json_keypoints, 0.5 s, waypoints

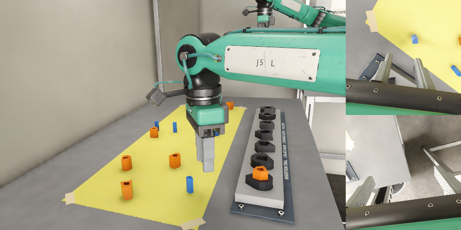R 481 -344 267, 0 0 -100, 0 -100 0, 110. L 468 560 83, -1 -1 -100, 56 -83 0, 39. Base. Camera 309 1012 326, 43 -86 -29, -90 -43 -5
{"right": {"points": [481.0, -343.5, 386.7, 480.8, -278.8, 266.6, 480.8, -408.8, 266.8]}, "left": {"points": [469.0, 560.8, 202.6, 484.4, 535.2, 82.6, 451.2, 584.5, 82.6]}, "base": [0.0, 0.0, 0.000]}

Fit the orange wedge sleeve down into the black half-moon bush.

{"right": {"points": [480.6, -343.9, 386.8, 480.3, -279.1, 266.7, 480.3, -409.1, 267.0]}, "left": {"points": [606.5, 617.6, 184.9, 624.8, 594.6, 64.8, 587.2, 640.4, 65.0]}, "base": [-0.2, -0.2, 0.000]}
